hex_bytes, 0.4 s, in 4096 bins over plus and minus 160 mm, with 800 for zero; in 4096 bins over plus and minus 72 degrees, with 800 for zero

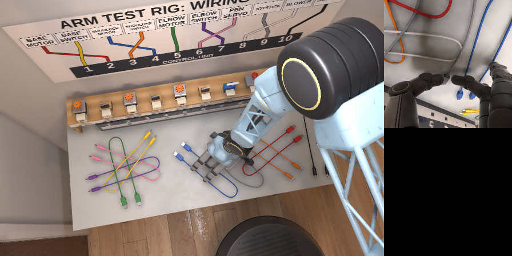R 92 1131 258, -20 98 8, -59 -6 -80, 15, tips 0 -21 158, 30 100 174, 0 17 160, -30 96 176. Base. Camera 1157, 0 96 30, 100 0 0

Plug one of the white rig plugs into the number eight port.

8046376DA808819893CCA8007C680080090774E80085280080094472D800800800
